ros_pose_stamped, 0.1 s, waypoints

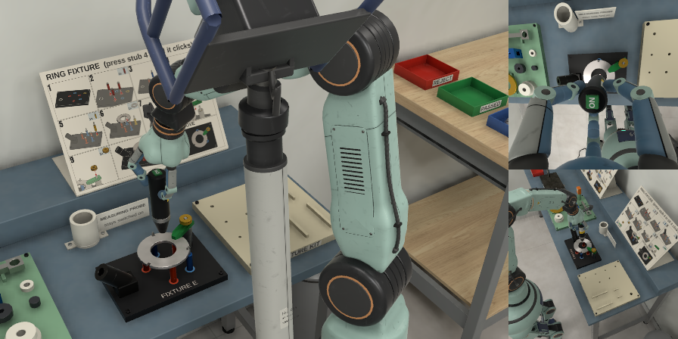R 410 168 233, 28 9 -95, -51 -83 -23, 33, tips 0 -22 146, 21 13 146, -23 14 146. Base. Camera -555 562 978, 69 -45 -57, -53 -85 2
pose: {position: {x: 0.4097, y: 0.1680, z: 0.2327}, orientation: {x: -0.948, y: 0.280, z: -0.125, w: 0.083}}
gripper: {position: 0.0327}
thumb: {thumb_x: 0.0000, thumb_y: -0.0219, thumb_z: 0.1457}
index: {index_x: 0.0212, index_y: 0.0127, index_z: 0.1458}
middle: {middle_x: -0.0225, middle_y: 0.0139, middle_z: 0.1460}
base: {forward: 0.0000, left: 0.0000, turn_left: 0.000}

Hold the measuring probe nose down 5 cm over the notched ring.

pose: {position: {x: 0.4427, y: 0.1863, z: 0.2434}, orientation: {x: -0.947, y: 0.280, z: -0.131, w: 0.088}}
gripper: {position: 0.0178}
thumb: {thumb_x: 0.0000, thumb_y: -0.0075, thumb_z: 0.1391}
index: {index_x: 0.0024, index_y: 0.0016, index_z: 0.1358}
middle: {middle_x: -0.0017, middle_y: 0.0018, middle_z: 0.1350}
base: {forward: 0.0001, left: 0.0005, turn_left: 0.000}
